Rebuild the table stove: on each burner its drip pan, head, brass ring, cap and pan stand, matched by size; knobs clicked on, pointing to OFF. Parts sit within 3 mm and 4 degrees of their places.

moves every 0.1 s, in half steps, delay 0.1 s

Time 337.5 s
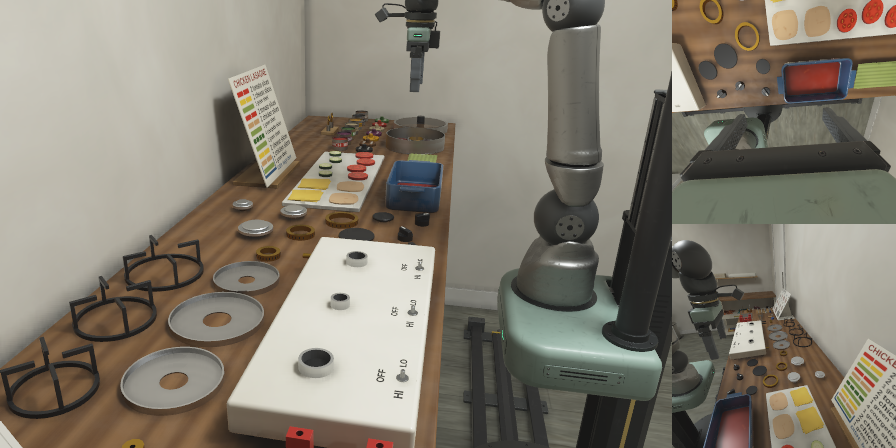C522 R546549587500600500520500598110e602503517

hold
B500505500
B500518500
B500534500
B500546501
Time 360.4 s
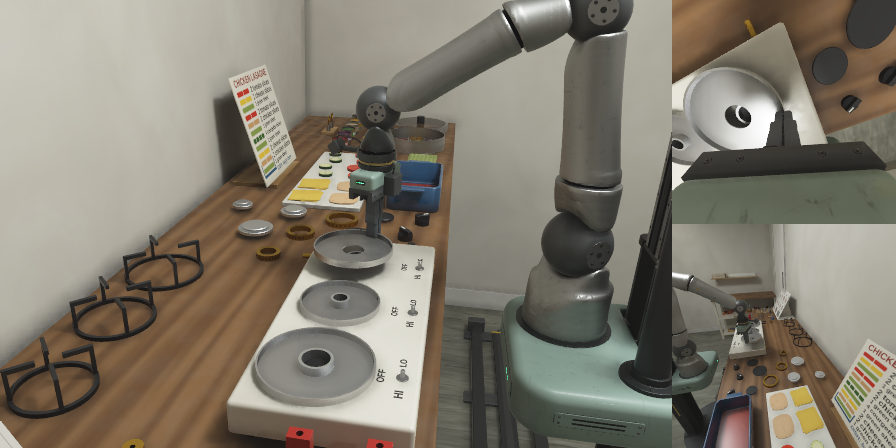C522 R518603496500600500552500585001e597502481

R500500500
hold
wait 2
R504504504
R509510507
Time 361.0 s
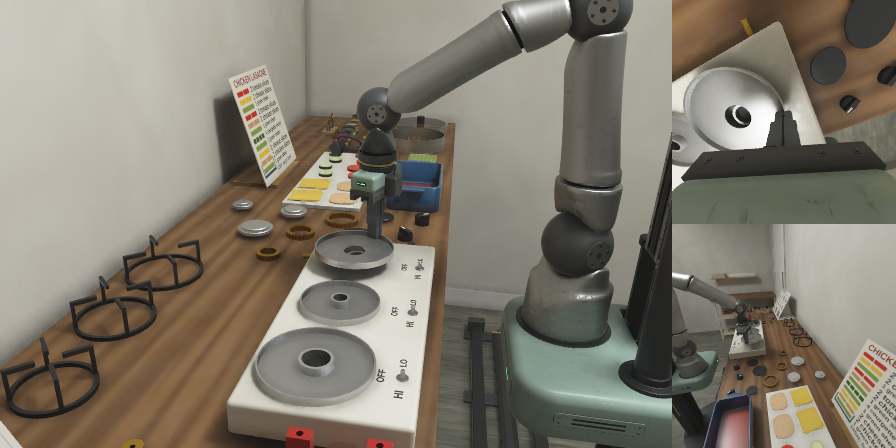C522 R518603497500600500552500585001e597502481

R506510506
R502510502
R500512500
R500512500
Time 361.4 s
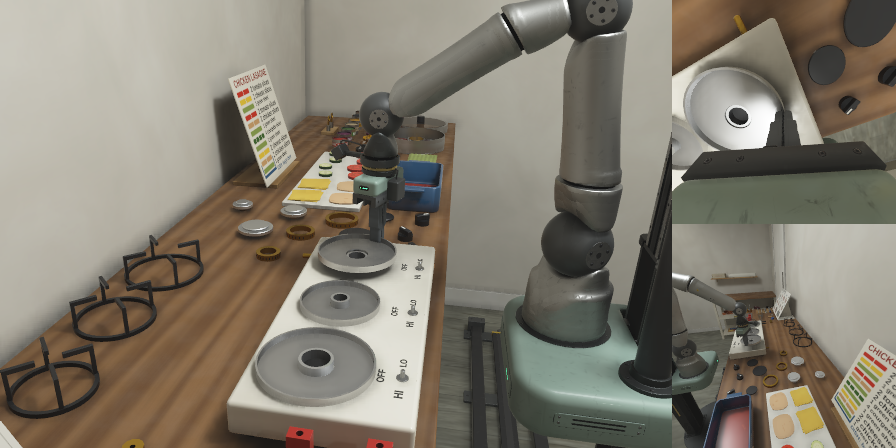C522 R519606498500600500552500585001e596502481

R500512498
R500512498
R500510500
R500508500
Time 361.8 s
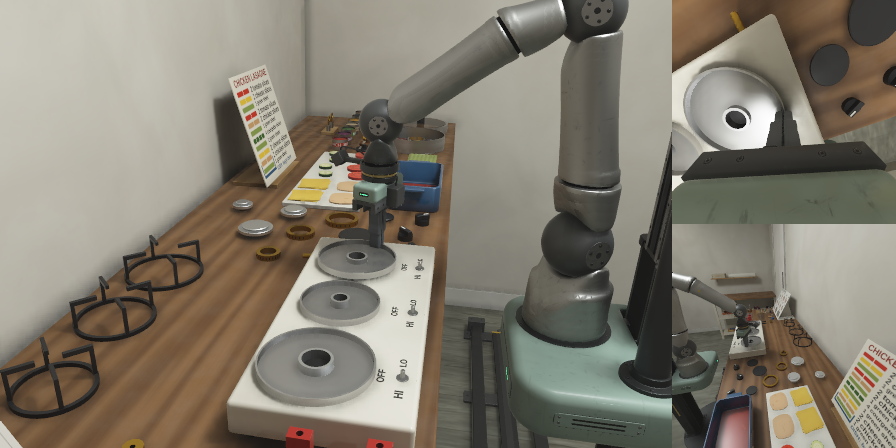C522 R519608497500600500552500585001e594502480

hold
hold
hold
R500500500500500500514
hold
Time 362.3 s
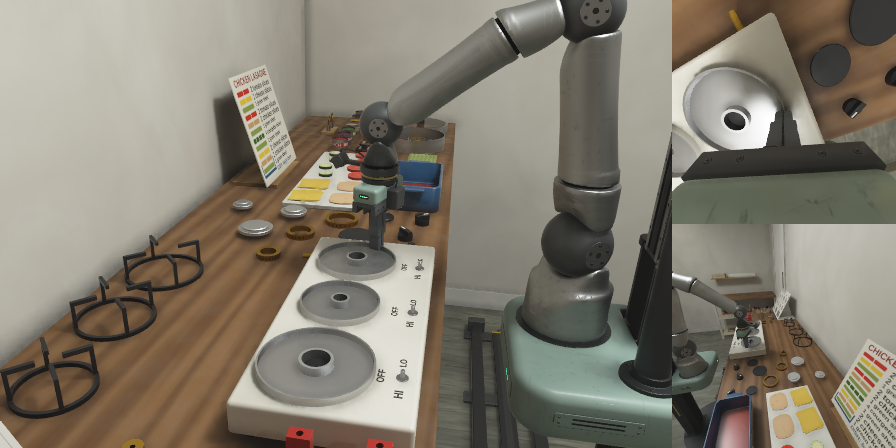C522 R519609497500600500553500585010e594502480

hold
hold
R500490502
R498476504
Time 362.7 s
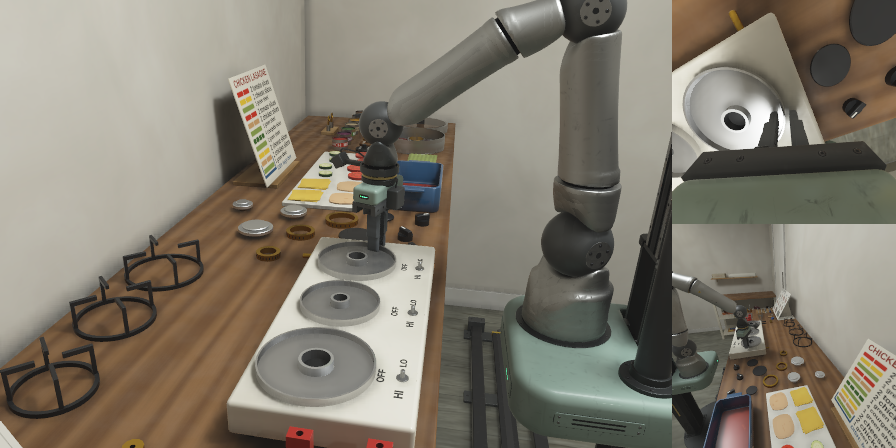C522 R519608498500600500552500585015e595502481

R488470521
R472478550
R454490580
R446500601
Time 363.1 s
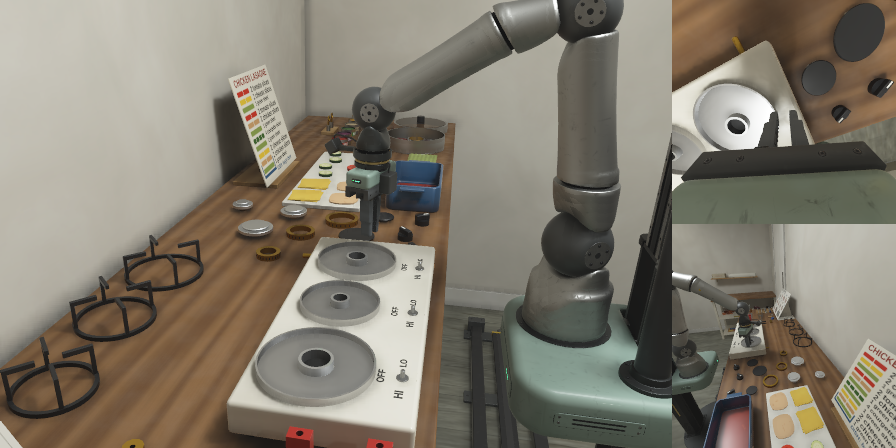C522 R513603508500600500552500585015e589503480

R441506611500500500540e395524494
R439510613500500500540
R437512611502500500540
R439514611502500500537
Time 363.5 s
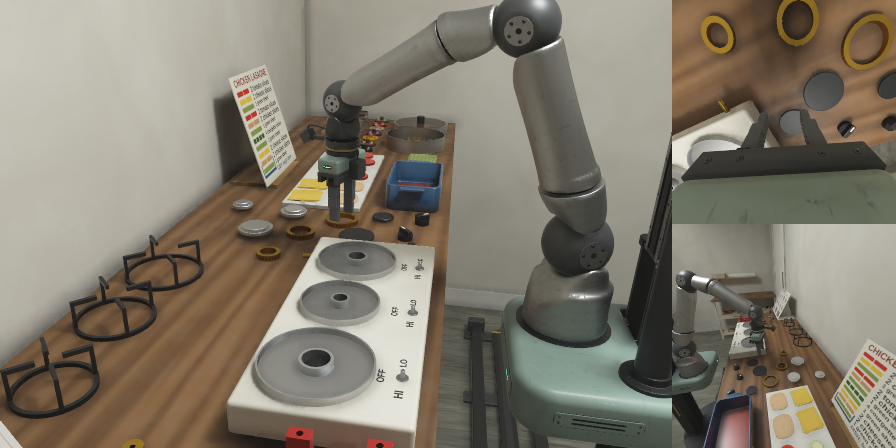C522 R500605532501600500553500585055e565510482

R441518611
R441520611
R438520609
R440522605
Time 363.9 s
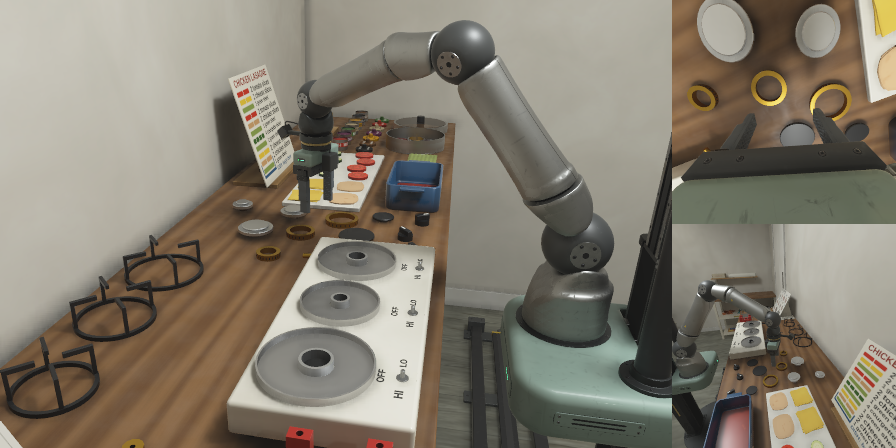C522 R487609557501600500552500585082e546523494

R447522594
R456522580
R467520559
R477518536
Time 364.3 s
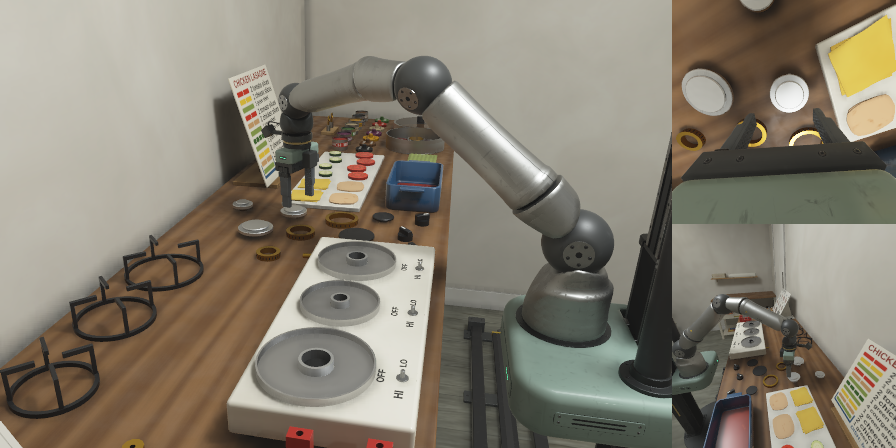C522 R477614574501600500552500585082e536538508

R489512517
R496504506
R498500502
hold
hold
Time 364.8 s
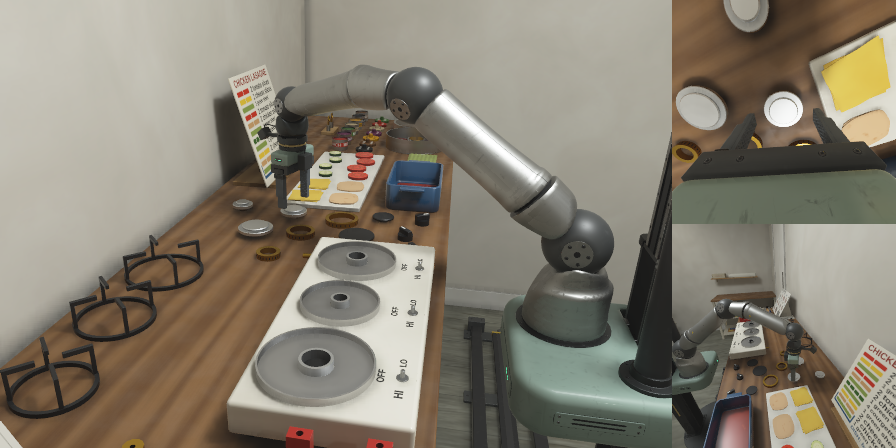C522 R475615577500600500552500585082e535540511

R500512498
R500526498
R498530498
R500526500
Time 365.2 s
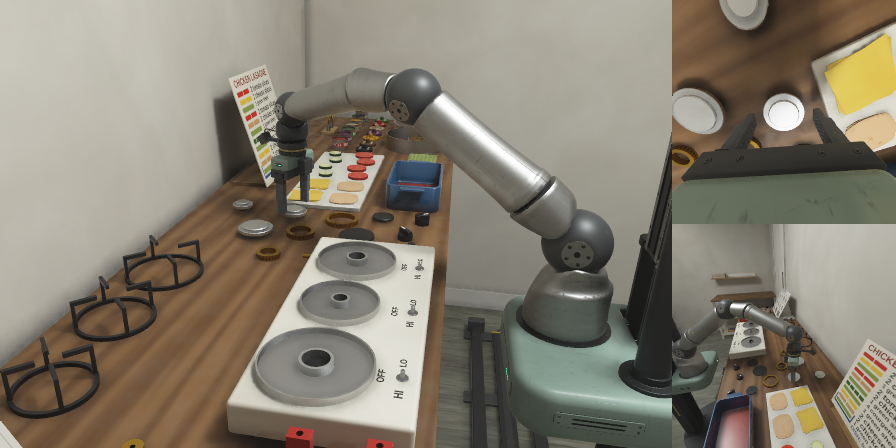C522 R475620577500600500552500585082e534541511

R500520500
R500514500
R500508500
hold
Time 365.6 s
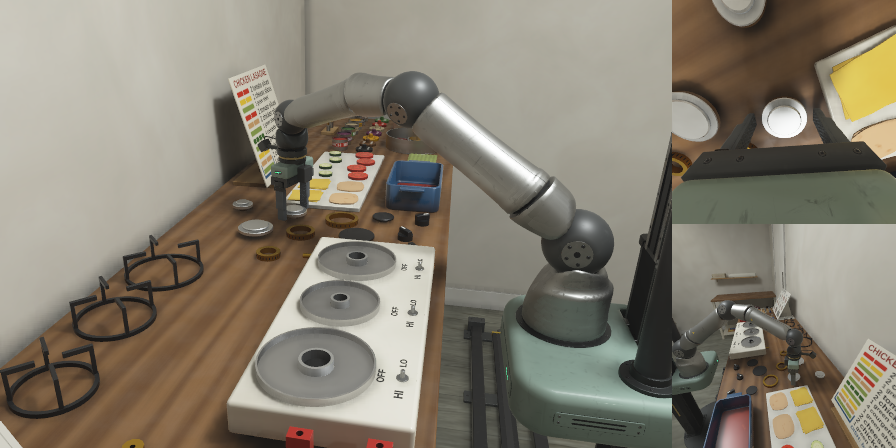C522 R475623577500600500552500585082e533542511

hold
R500498500500500500466
hold
hold
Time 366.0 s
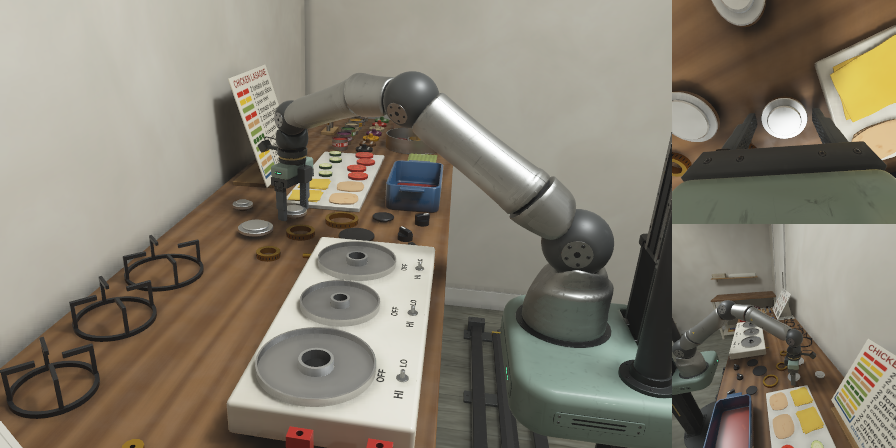C522 R475623577500600500552500585062e533542511

hold
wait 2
R503486492
R510472475e510474473
R521464440e522450446
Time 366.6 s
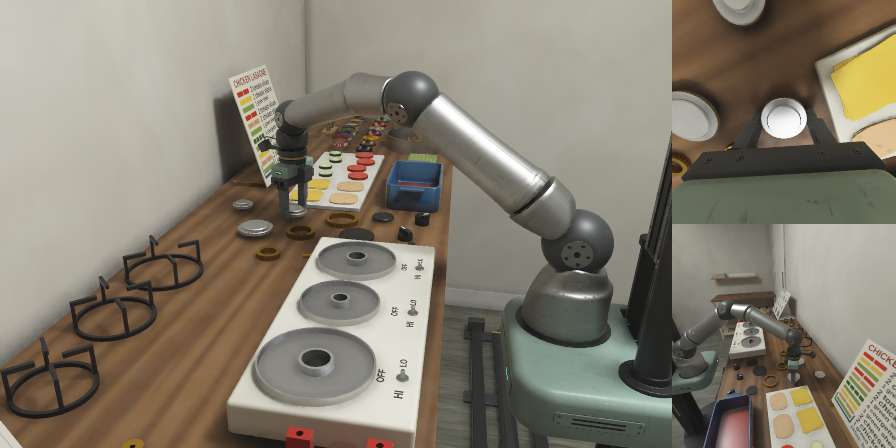C522 R476621575500600500552500585062e534539508

R531462409e538430427
R541462388e552422420
R543464382e562426421
R545466380e568434426
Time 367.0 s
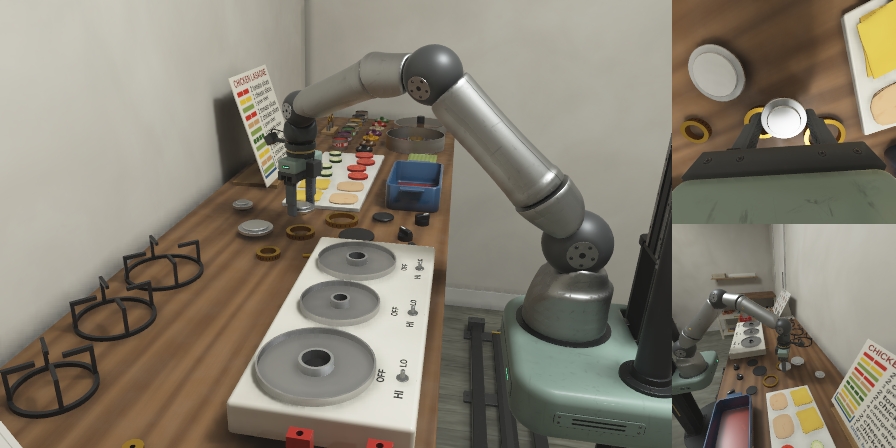C522 R483613555500600500552500585062e545523491

R544468378e575440434
R544470376e582446441
R544470378
R544472378
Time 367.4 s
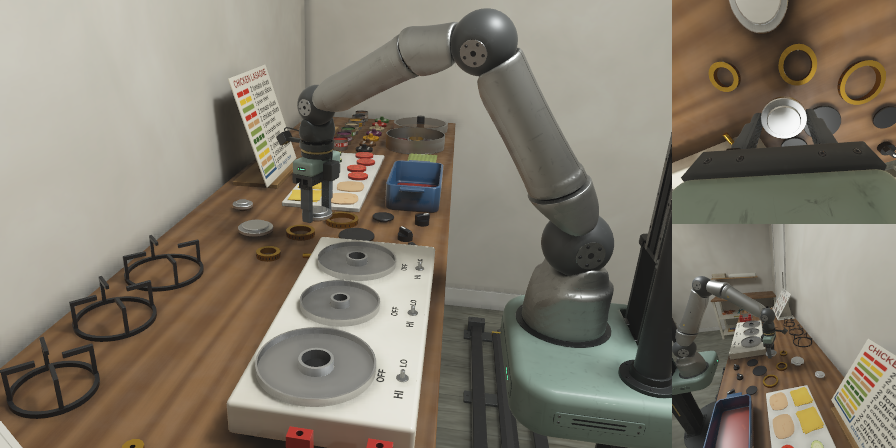C522 R493606528500600500552500585062e563511479

R544474378
R542478378
R541482382
R536490399
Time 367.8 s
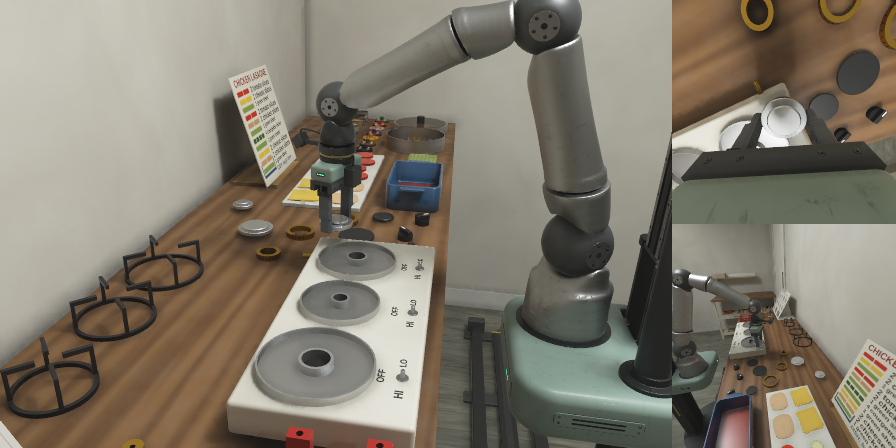C522 R503601501500600500552500585062e583504476

R530496417
R520504444
R511510467
R505510486
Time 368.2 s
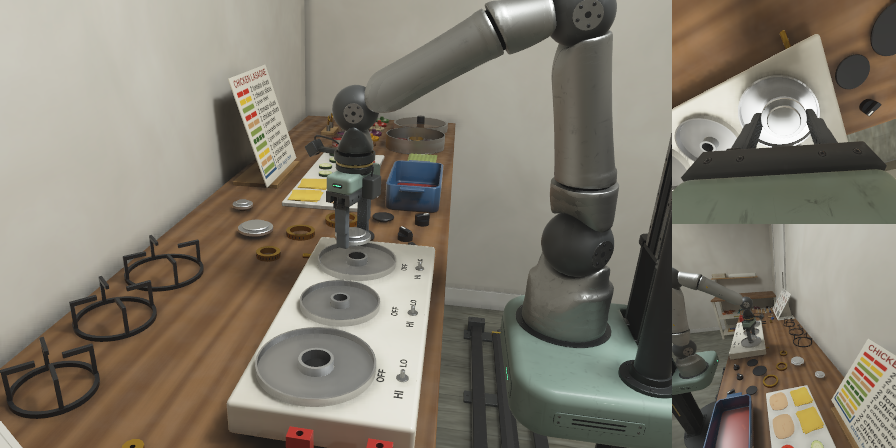C522 R508601486500600500552500585062e589503476

hold
hold
hold
R502504496
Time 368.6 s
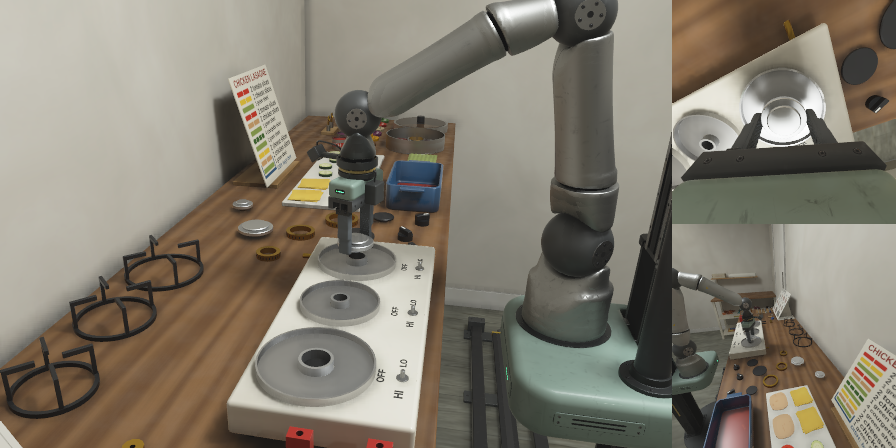C522 R509602485500600500552500585062e589503476

R505510492
R503512492
R502512498
R500512500
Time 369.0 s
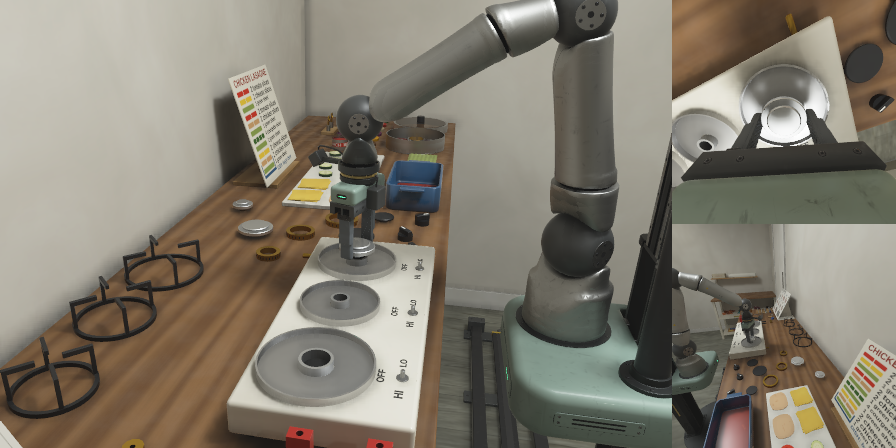C522 R509604483501600500552500585062e589503476

R500512500
R500510500
R500508500
hold
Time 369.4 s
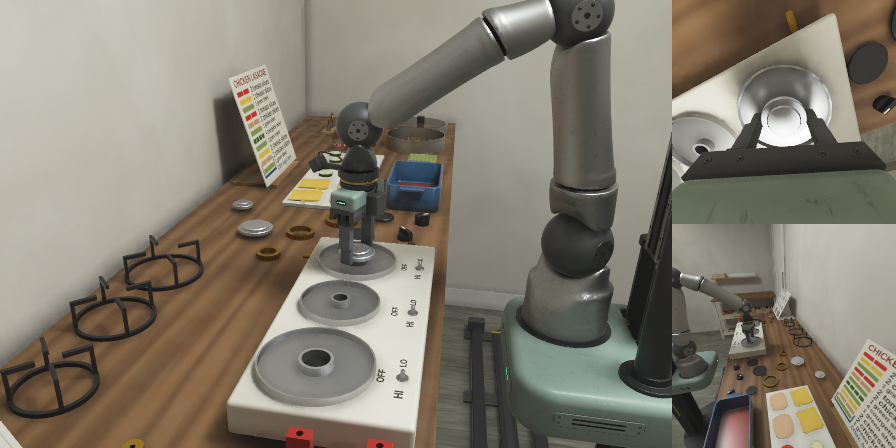C522 R509607483501600500552500585062e587503475

hold
hold
R500500500500500502513
hold
hold
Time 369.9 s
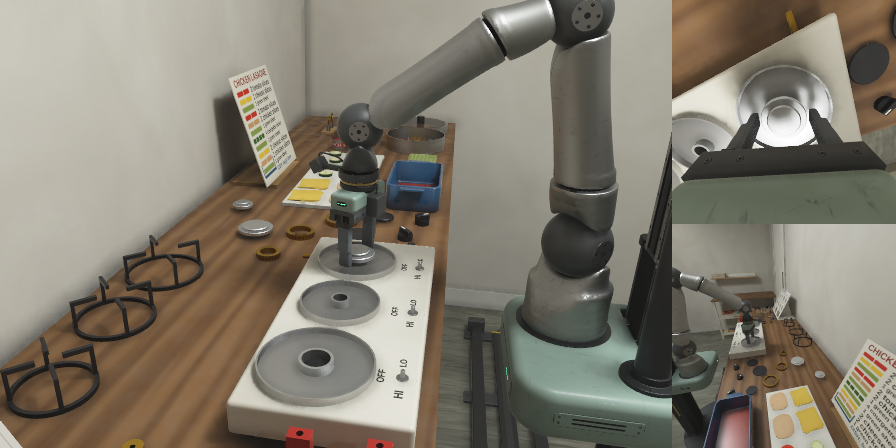C522 R509607483500600500552500585075e588503475

hold
R498490502
R496472504
R484462525502500502500
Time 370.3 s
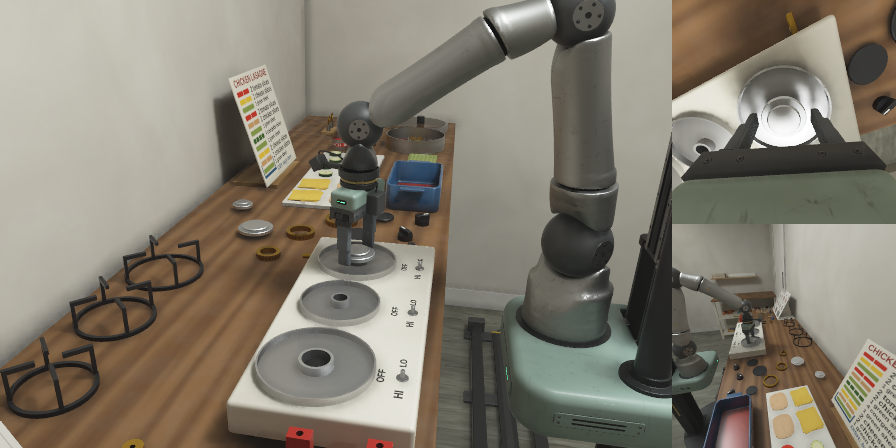C522 R509604484500600500552500585075e589503476

R464466557504500506500
R445476587505500510500
R434486604507500513500
R429494612509500515493
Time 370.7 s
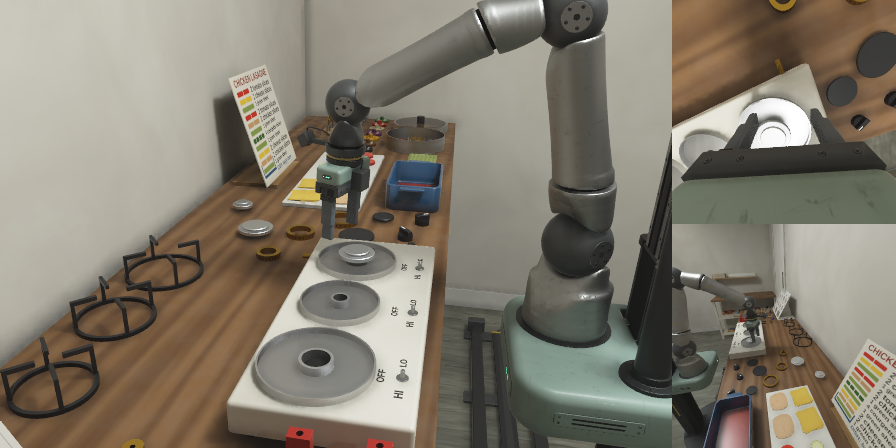C522 R498598501493600504552500585075e582504476

R427500614509500515500
R427504614509500513500
R427506614509500513500e421530510
R427508614509500515500
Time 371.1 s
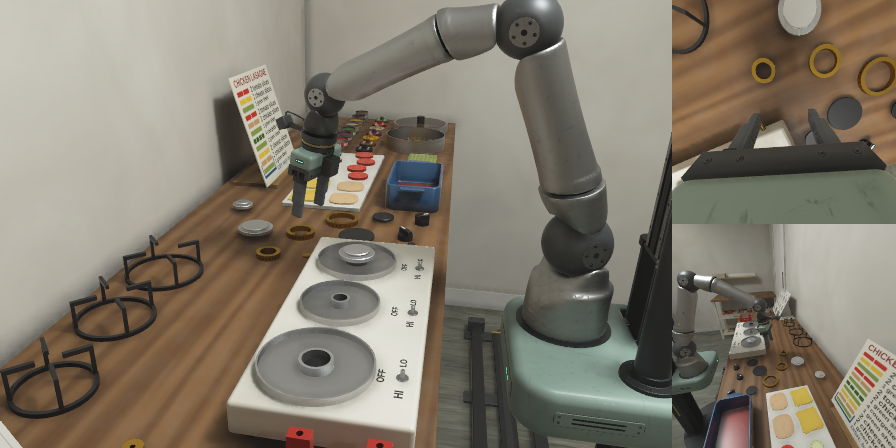C522 R482599526483598510552500585068e566510477

R427510614509500515500
R427514614509500515500
R427516612509500515500
R427518612509500515500
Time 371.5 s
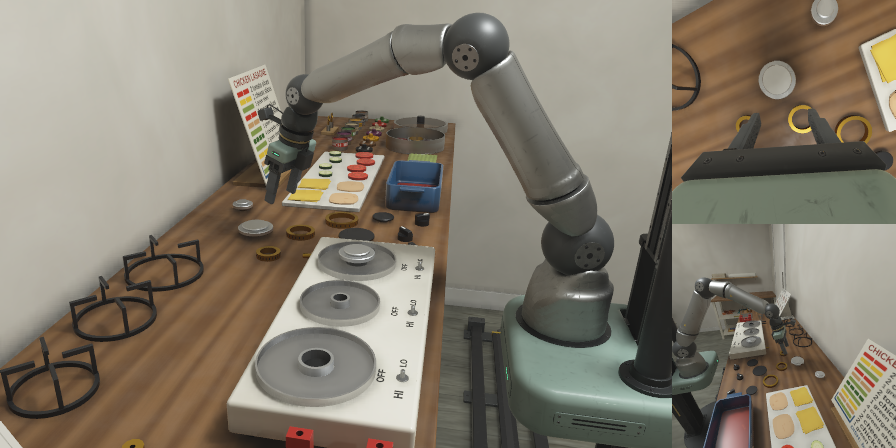C522 R466601551473595516552500585068e550519487

R427520612509502517500
R428524610509502515500
R430526606509500515500
R437530595509500513500
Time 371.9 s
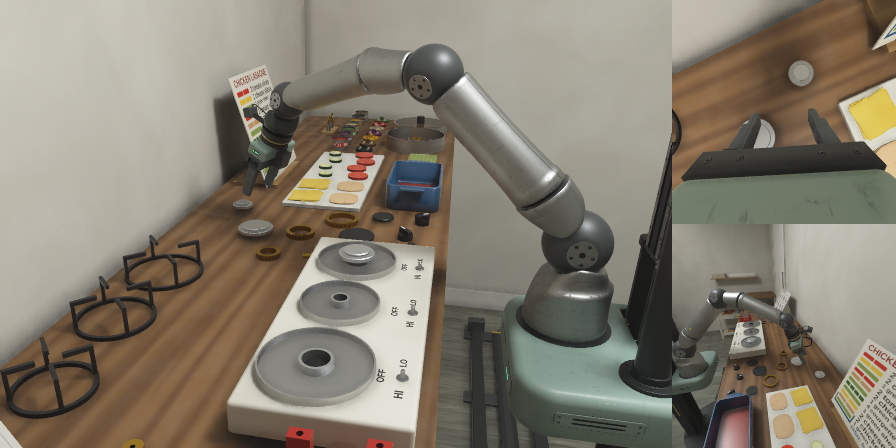C522 R451606575463590523553500585068e538533502

R448532578507500511500
R462530553505500510500
R478528532
R489518513502500504500
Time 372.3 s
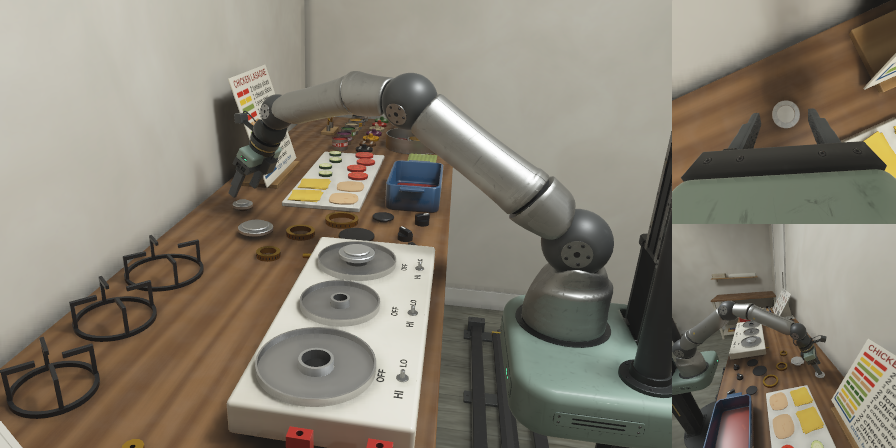C522 R443613588458587526553500585068e532544512

R494508504
hold
hold
hold
R500516498
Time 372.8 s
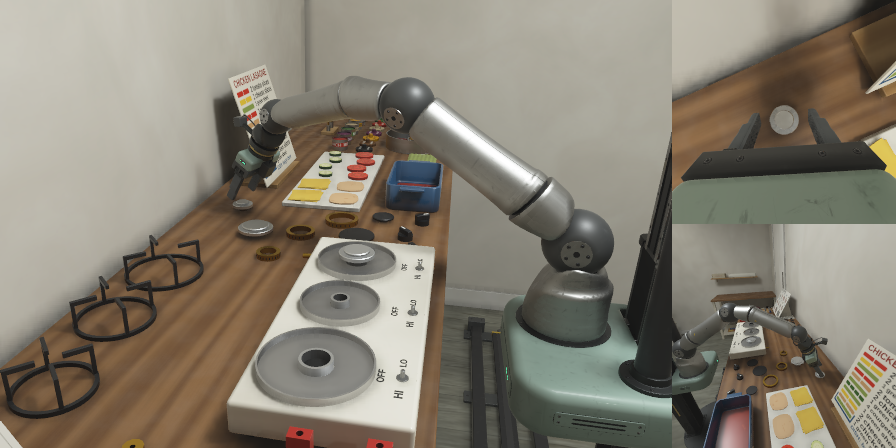C522 R442614588457586527553500585068e532545512

R500532498
R500536498
R500530500
R500524500
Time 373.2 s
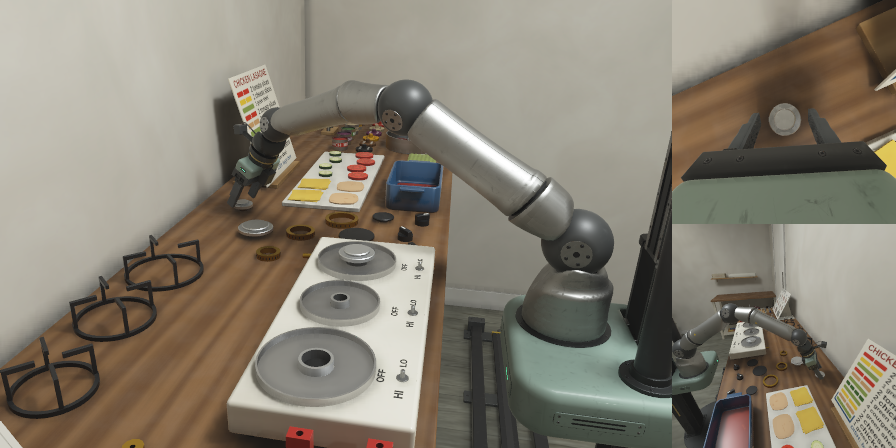C522 R442620588457586527553500585068e531547513

R500518500
R500508500
hold
R500500500500500500466
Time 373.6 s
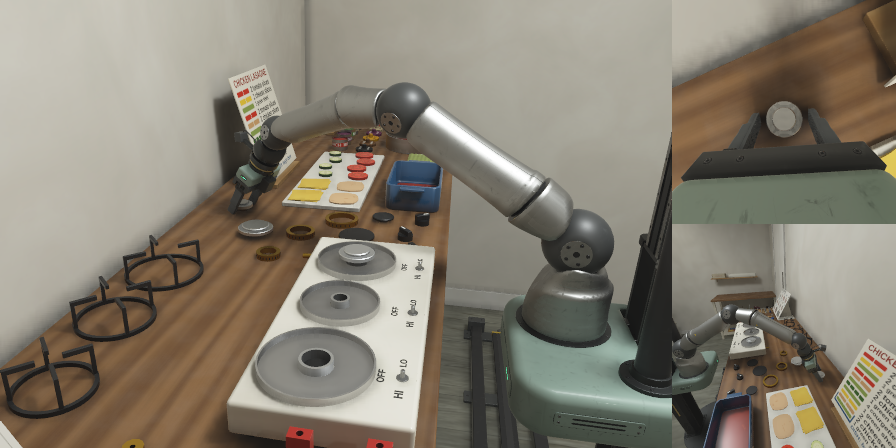C522 R442623588457586527553500585068e530547513

hold
hold
hold
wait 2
R503486492
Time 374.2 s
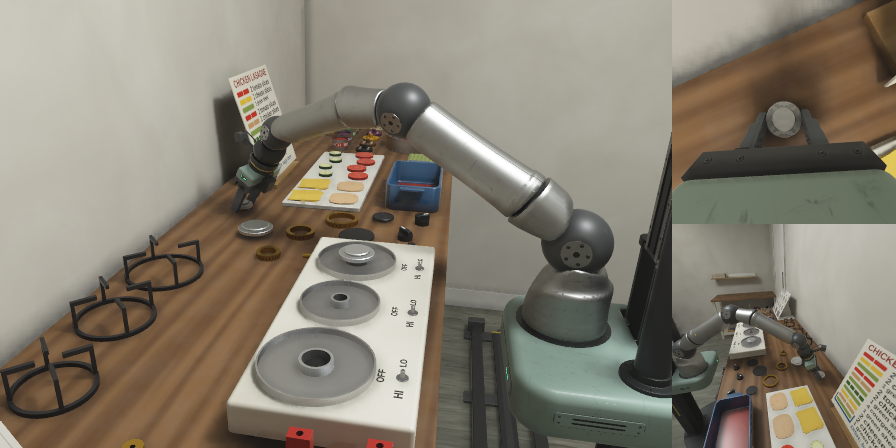C522 R442623588457586527553500585048e530547513

R508470477
R522464446e518450450
R535468415e529430430
R544468394e542422420
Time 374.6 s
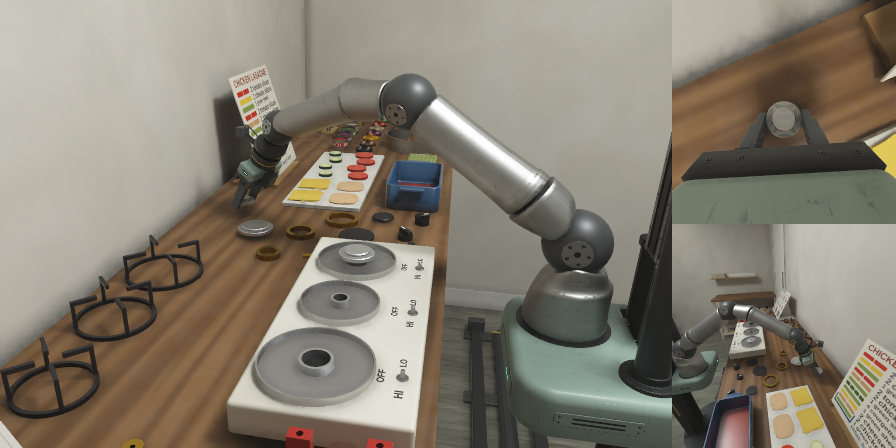C522 R446617580457586527553500585048e535537503

R547472388e550426420
R549476382e554434419
R549476382e556440421
R549478382
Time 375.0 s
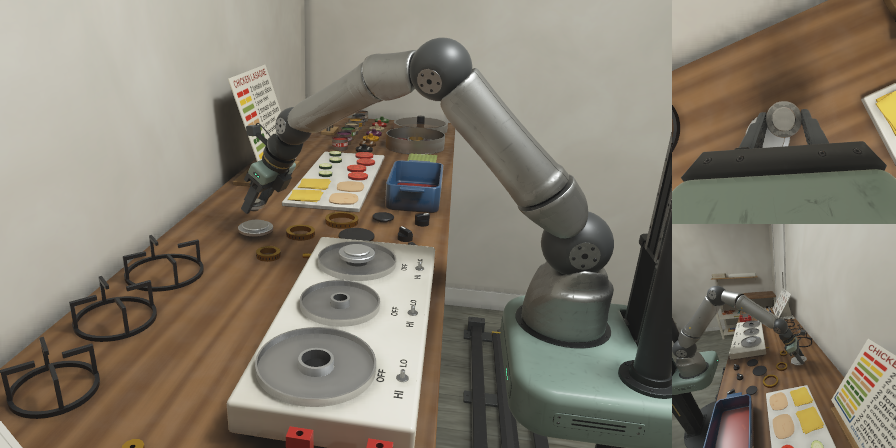C522 R456611555457586527553500585048e547521485

R547480380
R549482380
R549482382
R547482382
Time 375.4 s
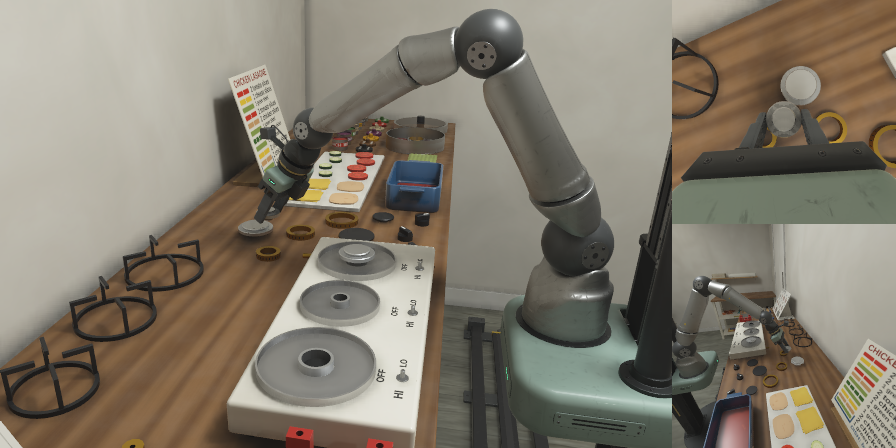C522 R467607529457586527553500585048e562512471

R547484380
R547484382
R547486384e575478486
R545486384e573478512
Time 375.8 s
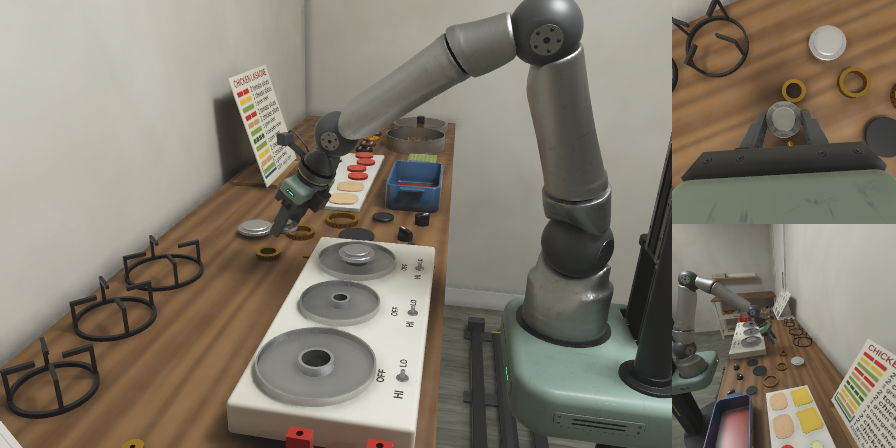C522 R477603502457586527553500585048e579507463

R547486384
R547488380
R547490380
R547492384
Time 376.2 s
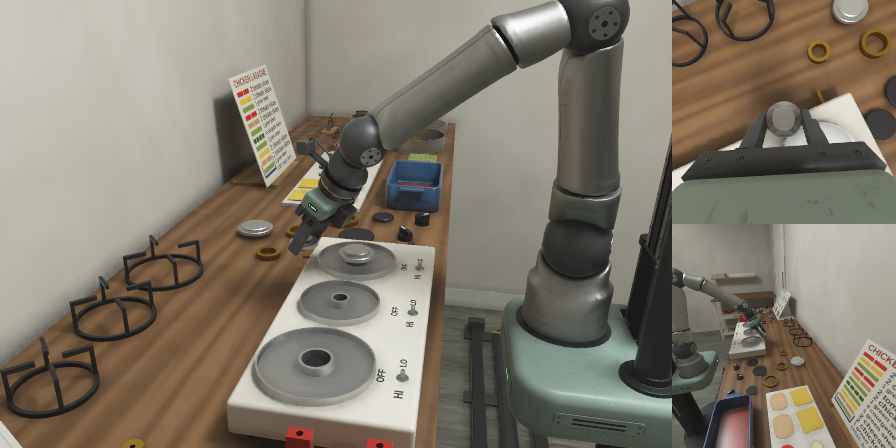C522 R488601477457586527552500585048e591504466

R547496388
R540500402
R532504419
R522508444
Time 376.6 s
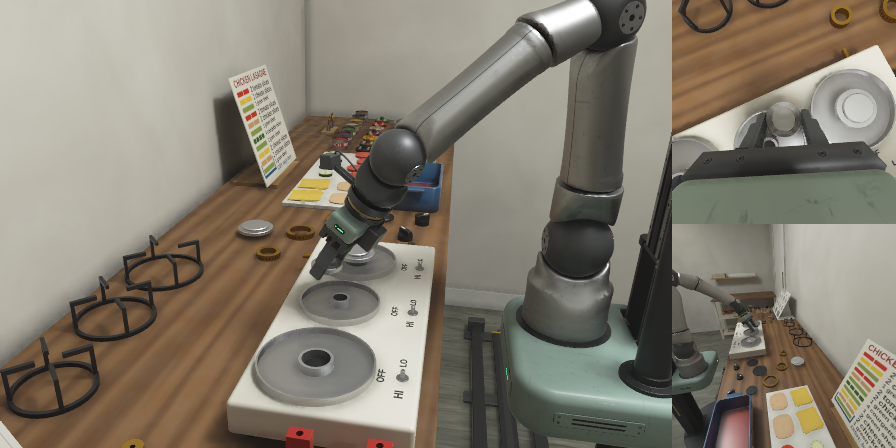C522 R497600454457586527553499585048e595503465

R513512467
R507510485
hold
hold
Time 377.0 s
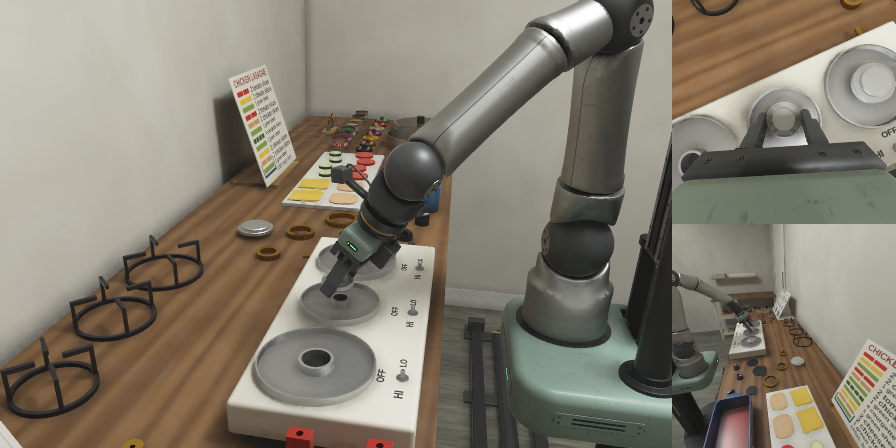C522 R500602447458587527553500585048e595504462

hold
R504504496
R505510492
R506512494
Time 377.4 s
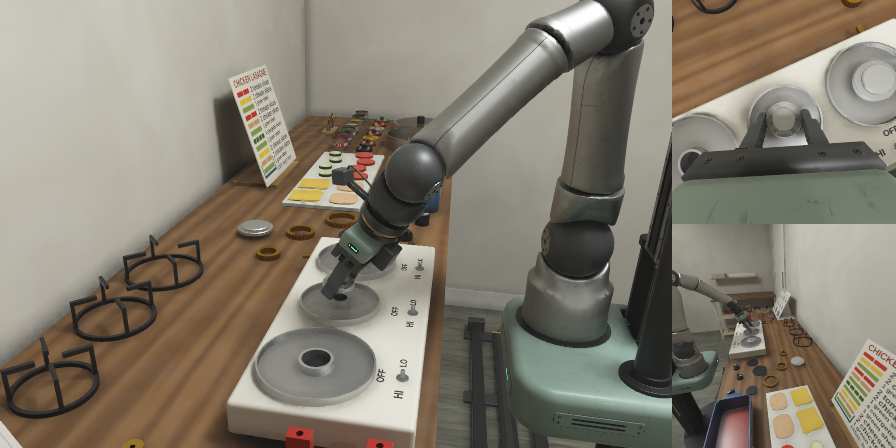C522 R500603447458587527553500585048e595504462

R502514498
R500514500
R500512500
R500508500
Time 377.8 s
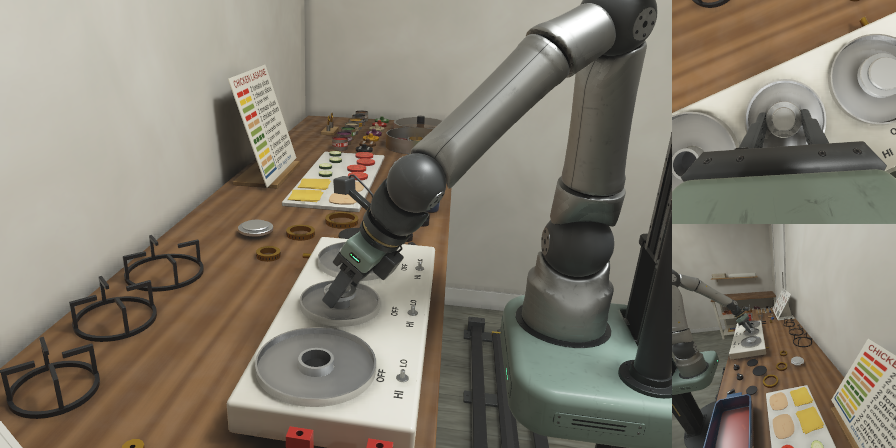C522 R501606446458587527553500585048e595504459

R500506500
R500504500
R500502500
hold
